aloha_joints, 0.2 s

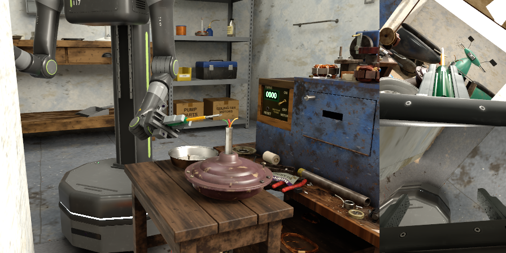R joints 8 2 107 3 -115 3, 424 -234 624, 0 0 -100, 0 -100 0, 110. L joints -15 -1 66 -118 -81 -10, 296 427 583, 34 91 25, 70 -42 57, 20. Torso joints 572. Camera 1217 816 778, -91 -36 -21, -37 93 0
[-0.262, -0.023, 1.152, -2.055, -1.418, -0.175, 0.19, 0.142, 0.043, 1.873, 0.050, -2.007, 0.050, 1.00, 0.572]

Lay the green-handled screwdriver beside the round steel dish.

[-0.240, -0.064, 1.027, -2.214, -1.281, -0.352, 0.00, 0.141, 0.043, 1.873, 0.049, -2.007, 0.050, 1.00, 0.572]
